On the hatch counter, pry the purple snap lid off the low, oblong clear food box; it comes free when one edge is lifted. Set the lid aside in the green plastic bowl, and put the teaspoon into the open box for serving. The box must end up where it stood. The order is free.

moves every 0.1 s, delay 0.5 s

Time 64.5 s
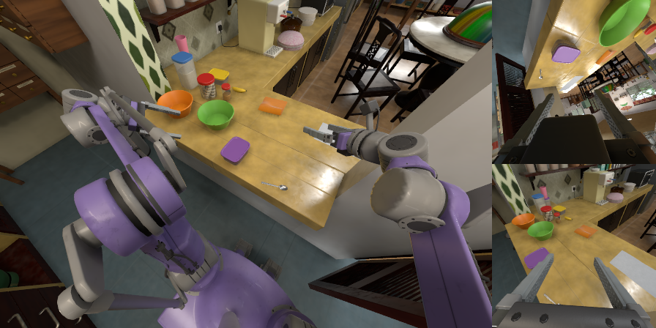C558 R558598344473553581596512524080e535552198 L442607355579554528487470595080e465553267

hold
R500503500 L500503500
R499511499e500510500 L499511499e499510499
R499520499e499519499 L499519499e499520498
R499524499500500500500e500523500 L499523499e499525498
R499522499e500521501 L500523499500500500500e499522499
R501521501e500520500 L501521501e499521499
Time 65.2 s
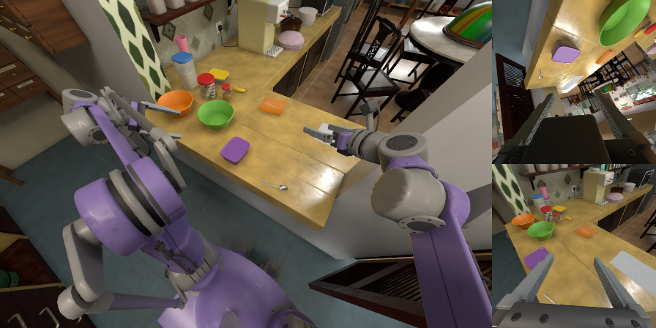C558 R558598344473553581596512524080e535552198 L442607355579554528487470595080e465553267

R502520502e500520501 L501520502e499521499
R501517501e500520500 L500517501e500521499
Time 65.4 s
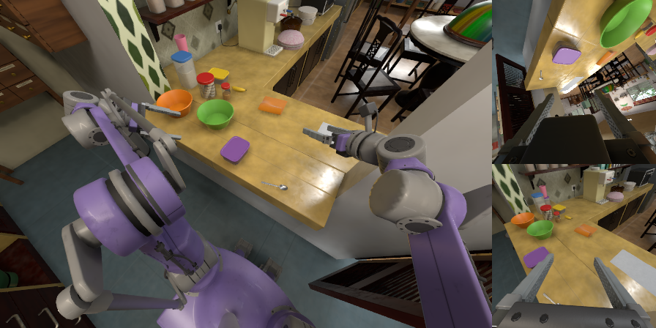C558 R557600343473553580596513524080e534551197 L442609355579554528487470595080e465552266

R500510500e500517500 L500511500e501518499
hold
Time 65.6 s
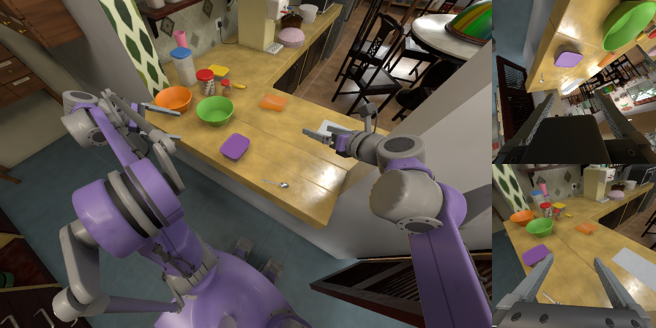C558 R557600343473553580596512524080e535551198 L442608355579554528487470595080e465552267

hold
R500500501
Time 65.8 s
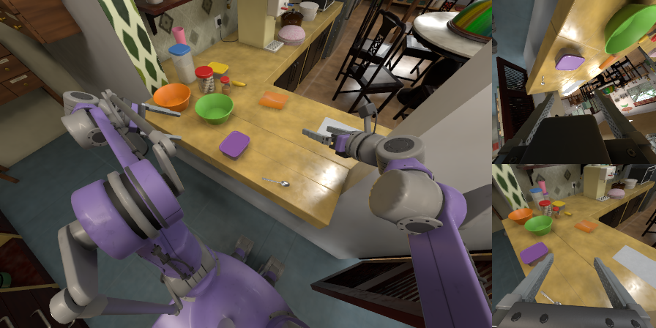C558 R557600343473553580596513524080e534551198 L442609355579555528487470595080e464552266

hold
hold
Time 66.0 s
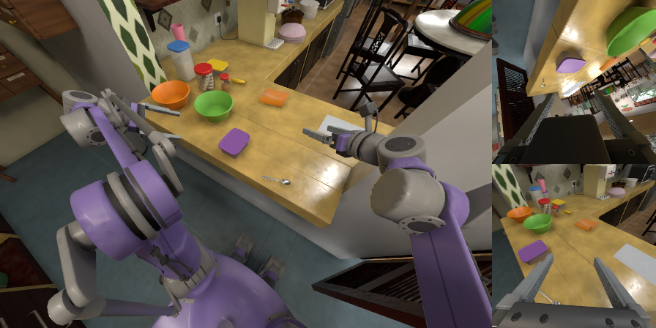C558 R557600343473553580596513524080e534552198 L442608355579554528487470595080e464554266

R488506495501499500460 L504505500505500501460
R475513490501498499460 L508510500509500502460
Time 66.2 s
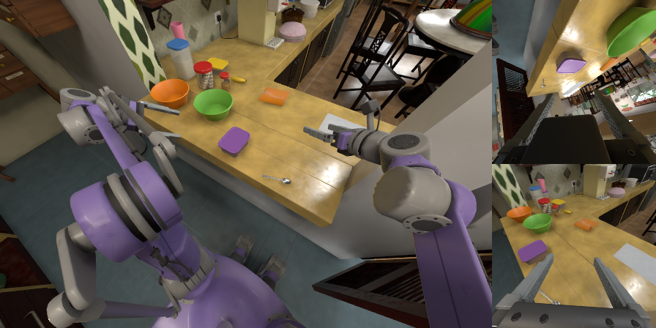C558 R557598343473553580596512524080e534552198 L442607355579554528487470595080e465554265

R464520488501498499460 L511513498512500503460
R457525489502497499500 L513515498514500504464
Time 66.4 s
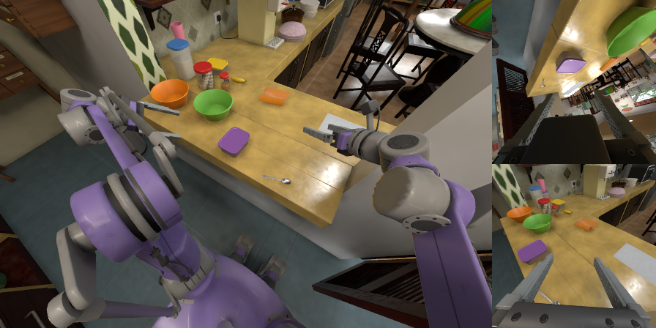C558 R557598343473553580596513524080e534552198 L442607355579554528487470595080e464554265

R454528493502496499460 L516518499516500506500
R454530497502495499460 L518521499519500506500
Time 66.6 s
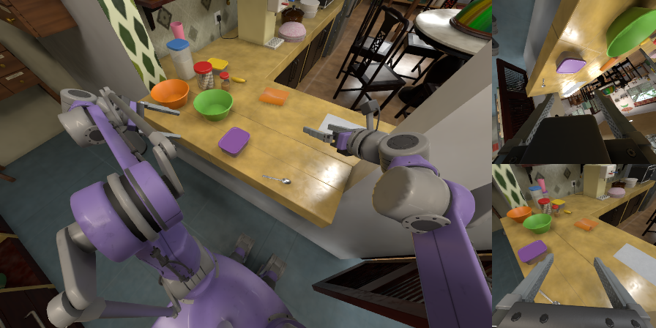C558 R557598343473553580596512524080e534552198 L442607355579554528487469594080e464554265

R454532501502495499464 L519524499520500507500
R455532503502496499500 L520525499521499508500
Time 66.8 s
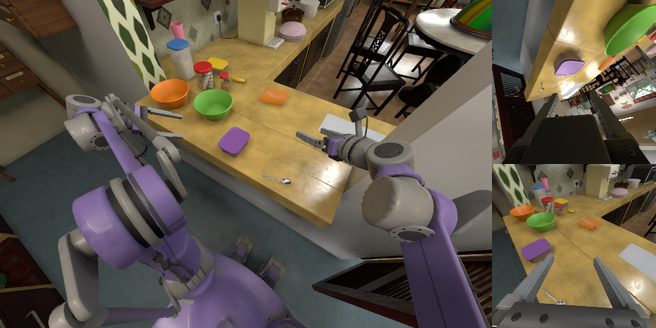C558 R550602341472552581596511526072e534552194 L444610355578553533488462592056e466553264

R455532505502496499500 L521525498521498508500
R456533506502495499500 L521525498520497508500
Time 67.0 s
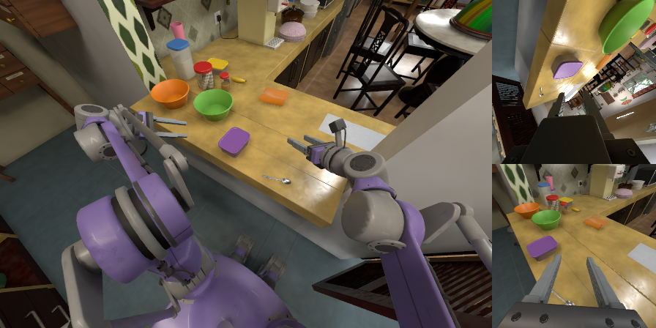C558 R540608339471551581595510528043e535553190 L447613355576552539489451587028e469553261

R456533507502495499500 L521526498520497508500
R456533508502495499500 L521525498519497509500
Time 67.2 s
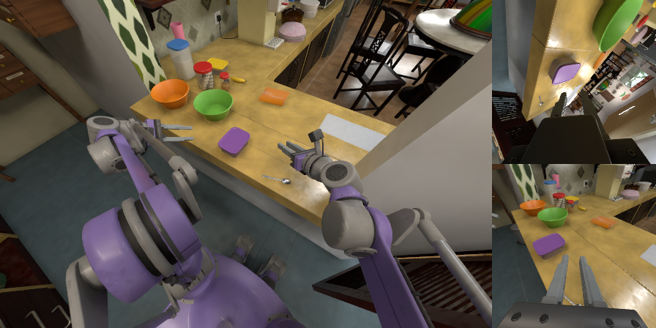C558 R530615338468550581594509532014e537553189 L451618354574549546492438578027e472553257

R456533508502495498500 L520524498517496509500
R456533508502495498500 L518523497515496508500
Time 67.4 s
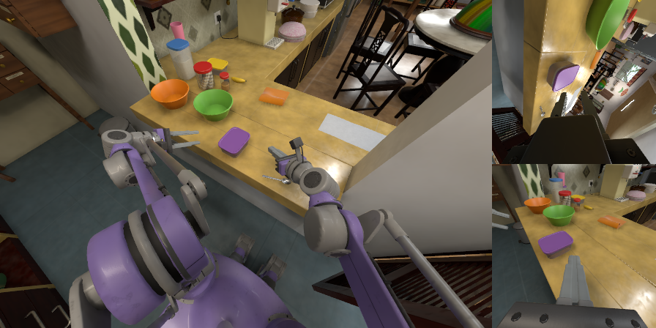C558 R522620339467549581594508534000e540553192 L455622354571547552495429570027e475553253

R457533508502495499500 L516520498512496507500
R459531508502496499500 L513517498510496506500
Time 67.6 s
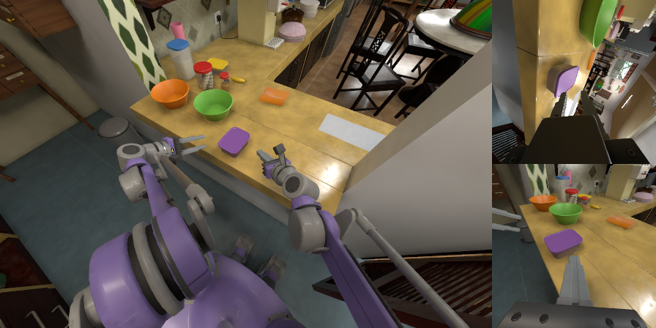C558 R512627340465548580593506537000e542552198 L460628354568542561498419558027e477554250

R467525506502496499500 L511514498508497505500
R476518504501497499500 L509511498506497504500
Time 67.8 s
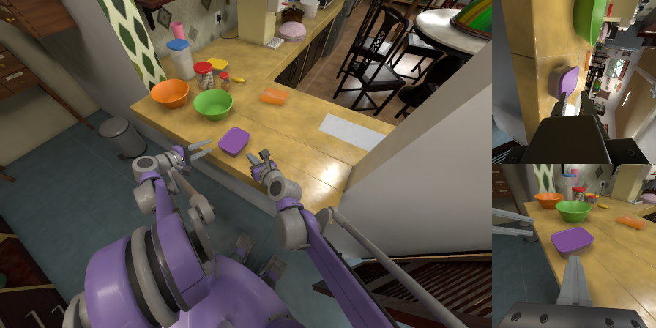C558 R500636343462546580591504541000e542553207 L465635353562535570504409542027e476554248

R488510503 L506506499504498503500
R496503501
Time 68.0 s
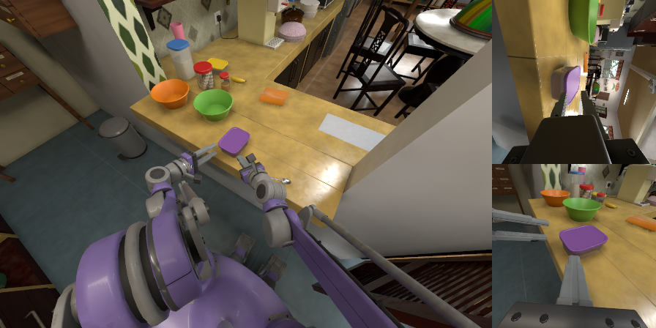C558 R493642344460545580590502544000e540554217 L468639353559532574507406534027e474553249

L500500500
hold
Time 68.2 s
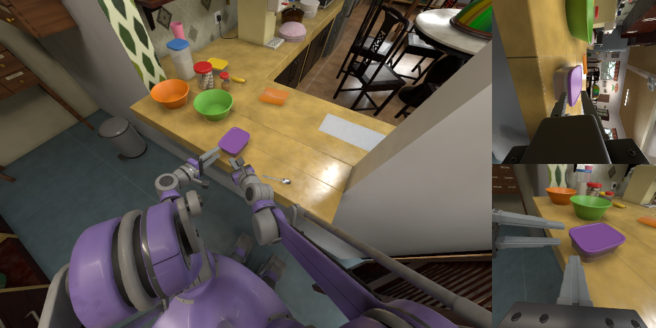C558 R484649346458544579589501546000e537556227 L472642352555528578510404527027e472553252

hold
hold
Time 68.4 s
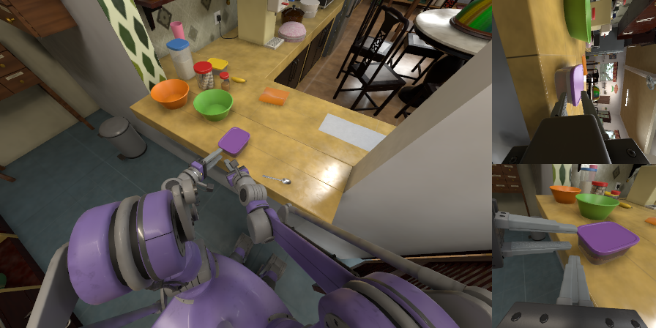C558 R478653347456543579587499549000e535558233 L474645352552525581513403522027e470553256

hold
R501503504 L503502505
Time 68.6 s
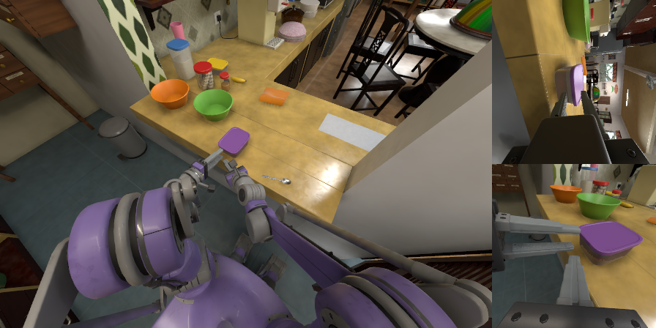C558 R477654347456544579587500549000e534559234 L474645352552525582514403521027e469553257

R502505509 L507505511
R502506511 L509505513
R502505510 L508504511
R502504509 L506502509
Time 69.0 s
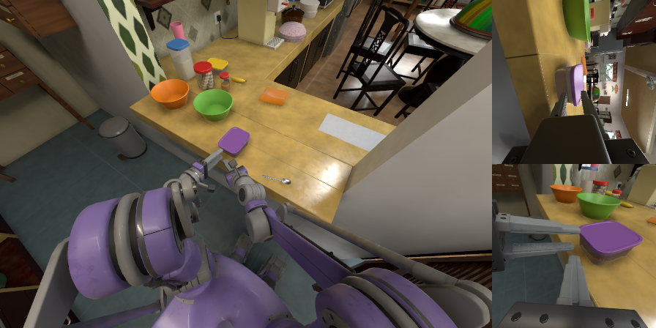C558 R477654347456544579587500549000e534559234 L474645352552525582514403521027e469553257

R501503508 L505500508
R500502508 L503500505
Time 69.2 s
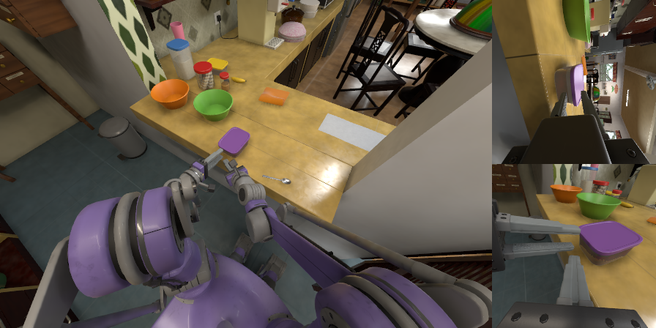C558 R478654348456544579587499549000e534559235 L474646353552525582514403521027e469553258

R499501507
R499501504
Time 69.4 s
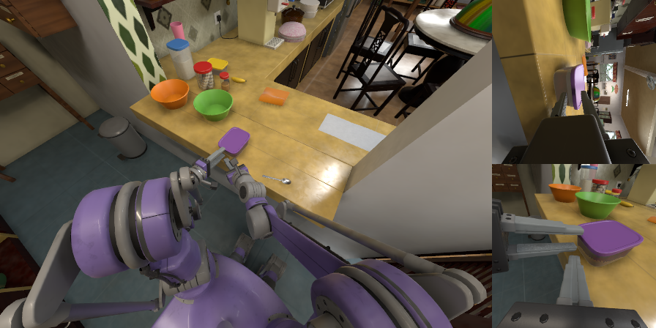C558 R478655350456544579587500549000e534560237 L477647356552525582514403521027e468553261

hold
R500500500
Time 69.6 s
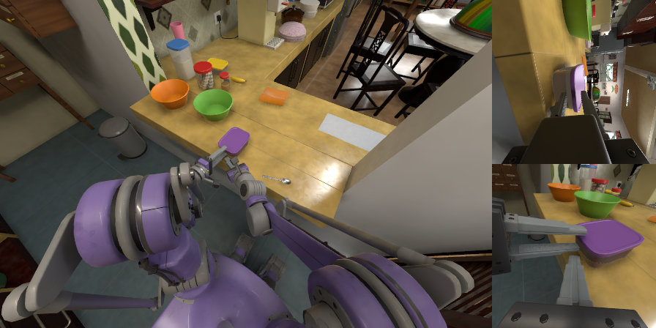C558 R478656352456544579587500549000e533561239 L478647358552525582514403521027e467553263

L500500500500500500473
hold
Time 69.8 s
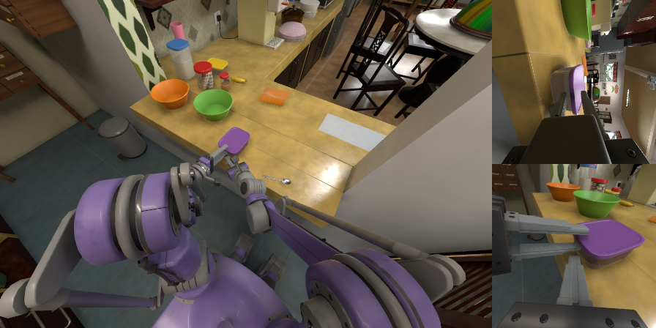C558 R478657354456544579587500549000e533561240 L479647359552525582514403521027e467553263

hold
hold
